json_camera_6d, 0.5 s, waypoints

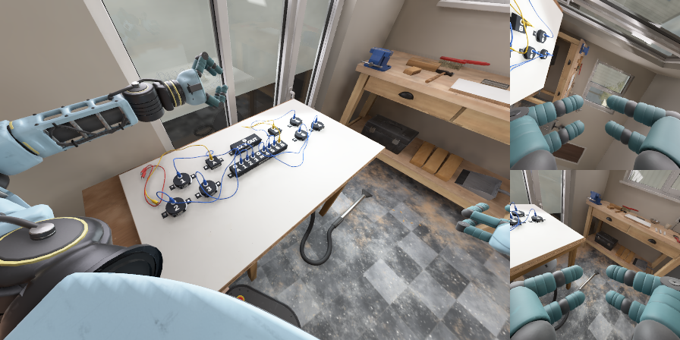R 532 91 388, 36 -43 83, 92 3 -38, 25, tips 19 -21 109, 19 21 109, -19 21 109, -19 -21 109. L -89 -264 491, 76 -48 43, -24 -83 -50, 26, tips 19 21 109, 19 -21 109, -19 -21 109, -19 21 109. Base. Head 22 50. Camera 590, 0 -64 -76
{"right": {"position": [0.532, 0.091, 0.388], "rotation": [-0.142, -0.905, -0.402, 0.924, 0.025, -0.383], "gripper": 0.025, "thumb": [0.019, -0.021, 0.109], "index": [0.019, 0.021, 0.109], "middle": [-0.019, 0.021, 0.109], "ring": [-0.019, -0.021, 0.109]}, "left": {"position": [-0.089, -0.264, 0.491], "rotation": [-0.601, -0.281, 0.748, -0.240, -0.829, -0.505], "gripper": 0.026, "thumb": [0.019, 0.021, 0.109], "index": [0.019, -0.021, 0.109], "middle": [-0.019, -0.021, 0.109], "ring": [-0.019, 0.021, 0.109]}, "base": [0.000, 0.000, 0.000], "head": [0.392, 0.871]}

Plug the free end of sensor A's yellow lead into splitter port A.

{"right": {"position": [0.532, 0.091, 0.388], "rotation": [-0.142, -0.905, -0.401, 0.923, 0.025, -0.383], "gripper": 0.025, "thumb": [0.019, -0.021, 0.109], "index": [0.019, 0.021, 0.109], "middle": [-0.019, 0.021, 0.109], "ring": [-0.019, -0.021, 0.109]}, "left": {"position": [-0.187, -0.129, 0.498], "rotation": [-0.502, -0.480, 0.719, 0.485, -0.845, -0.226], "gripper": 0.026, "thumb": [0.019, 0.021, 0.109], "index": [0.019, -0.022, 0.109], "middle": [-0.019, -0.021, 0.109], "ring": [-0.019, 0.021, 0.109]}, "base": [0.000, 0.000, 0.000], "head": [0.391, 0.872]}
